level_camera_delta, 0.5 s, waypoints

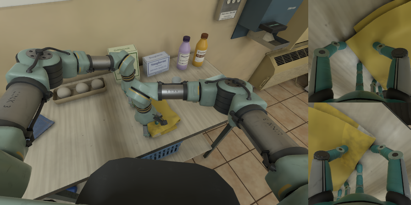R -25 573 333, 9 100 4, -90 9 -42, 63, tips 0 -40 147, 34 20 146, -34 19 147. L -107 573 507, 7 100 3, 91 -8 42, 73, tips 0 44 146, 39 -22 147, -39 -22 147. Base. Head 5 50. Camera 1451, 0 77 64, 100 0 0

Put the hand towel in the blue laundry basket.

R503501501500500500490t500506500i495497500m505497500 L503503501500500501490t500494500i495503500m505503500 B500500500
